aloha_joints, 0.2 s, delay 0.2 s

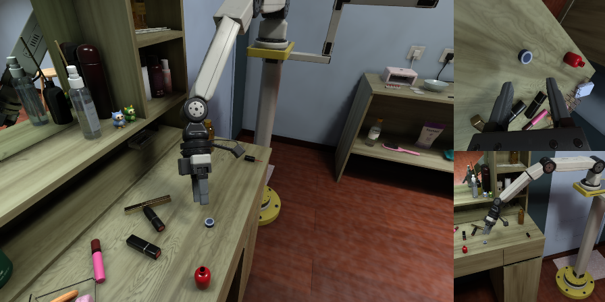R joints 5 82 50 53 26 -3, 799 7 56, 52 31 -80, 55 59 59, 40. Camera 1127 173 425, -79 -26 -56, -34 94 3
[0.087, 1.437, 0.864, 0.924, 0.457, -0.046, 0.59]

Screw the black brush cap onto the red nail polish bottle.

[0.050, 1.419, 0.826, 0.284, 0.512, -0.221, 0.59]
